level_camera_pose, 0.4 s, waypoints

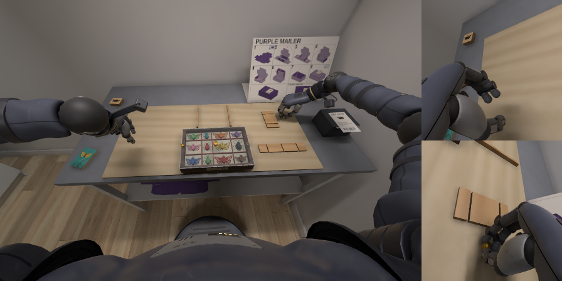R 365 497 504, 0 100 0, -95 0 30, 1, tips 15 37 123, 24 58 126, 6 50 123, -10 40 63, -21 39 56. L -280 393 301, 0 100 0, 45 0 -89, 26, tips 15 -26 124, 24 -67 125, 6 -67 125, -10 -40 66, -21 -39 60. Base. Camera 523, 0 81 58, 100 0 0
R591624376500600500405500530001t500500500i500500500m500500500r500500500l500500500 L430598325500600500545500411026t500500500i500500500m500500500r500500500l500500500 B500500500

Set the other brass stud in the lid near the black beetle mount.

R589615373500600500405500530000t502512495i498489496m500498500r500500496l500500498 Lt500500499
